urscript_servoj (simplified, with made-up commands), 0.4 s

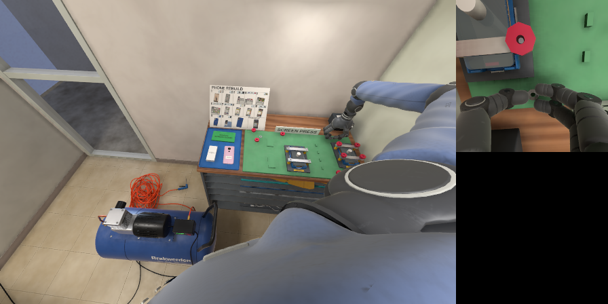R joints 46 81 -77 56 -61 10 19, 475 -1023 36, 0 0 -100, 67 74 0, 8, tips 0 -16 158, 15 14 160, -15 14 160. Torso joints 931. Base. Head -28 52. Camera 121 -49 880, 54 -28 -79, -47 -88 -1
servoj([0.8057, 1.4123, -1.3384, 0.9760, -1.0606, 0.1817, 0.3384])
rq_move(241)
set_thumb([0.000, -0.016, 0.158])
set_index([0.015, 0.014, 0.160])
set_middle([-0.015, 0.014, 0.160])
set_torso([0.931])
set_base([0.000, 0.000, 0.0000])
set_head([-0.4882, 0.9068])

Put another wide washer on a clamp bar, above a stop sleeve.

servoj([0.8141, 1.5002, -1.2871, 1.1667, -1.1105, 0.1234, 0.5769])
rq_move(255)
set_thumb([0.000, -0.014, 0.157])
set_index([0.015, 0.011, 0.159])
set_middle([-0.015, 0.011, 0.159])
set_base([0.000, 0.000, 0.0002])
set_head([-0.4865, 0.9072])
